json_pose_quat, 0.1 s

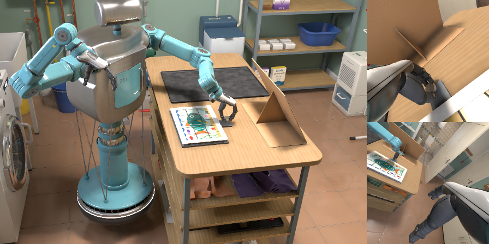R 360 -400 363, 0 0 -100, 92 38 0, 96, tips 15 -12 123, 21 106 124, 4 106 125. L 626 167 38, 0 0 -100, -69 -73 0, 22, tips 16 -27 124, 24 -63 126, 6 -65 126. Base. Camera 1395 -1398 1050, -47 72 -52, 83 56 2
{"right": {"position": [0.360, -0.400, 0.363], "rotation": [0.000, 0.555, 0.832, -0.001], "gripper": 0.096, "thumb": [0.015, -0.012, 0.123], "index": [0.021, 0.106, 0.124], "middle": [0.004, 0.106, 0.125]}, "left": {"position": [0.626, 0.167, 0.038], "rotation": [0.000, -0.929, 0.369, 0.000], "gripper": 0.022, "thumb": [0.016, -0.027, 0.124], "index": [0.024, -0.063, 0.126], "middle": [0.006, -0.065, 0.126]}, "base": [0.000, 0.000, 0.000]}

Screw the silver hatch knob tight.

{"left": {"position": [0.626, 0.167, 0.037], "rotation": [0.000, -0.810, 0.587, 0.000], "gripper": 0.007, "thumb": [0.016, -0.041, 0.121], "index": [0.023, -0.056, 0.124], "middle": [0.006, -0.058, 0.123]}}
